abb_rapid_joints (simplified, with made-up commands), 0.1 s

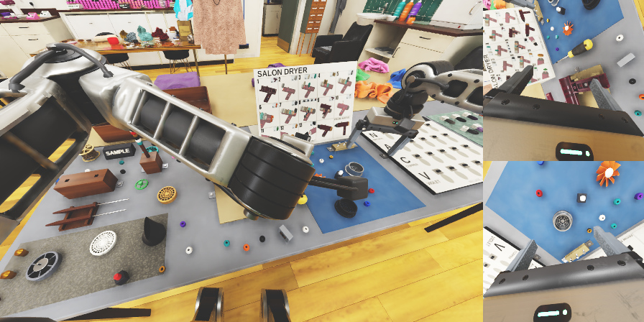R joints 93 57 -98 75 -87 85 -148, 507 -395 113, 0 0 -100, 26 97 0, 110. L joints 95 6 -93 128 -133 88 5, 340 -96 188, 61 -35 -71, -61 36 -71, 110. Torso joints 385. Base. Head 1 47. Camera 120 2 455, 68 2 -73, 2 -100 0
T_ROB_R: MoveAbsJ [93.3,57.4,-98.0,75.1,-86.9,85.4,-147.6], v10, fine, tool0;
T_ROB_R: g_MoveTo 110.0;
T_ROB_L: MoveAbsJ [94.6,5.5,-93.0,127.7,-132.9,88.1,4.6], v10, fine, tool0;
T_ROB_L: g_MoveTo 110.0;
Set_torso [384.6];
Set_base [0.0,0.0,0.0];
Set_head [1.4,47.0];

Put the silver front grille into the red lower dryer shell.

T_ROB_R: MoveAbsJ [93.1,57.6,-98.0,75.4,-87.0,85.2,-146.8], v20, fine, tool0;
Set_base [-0.1,0.0,0.0];
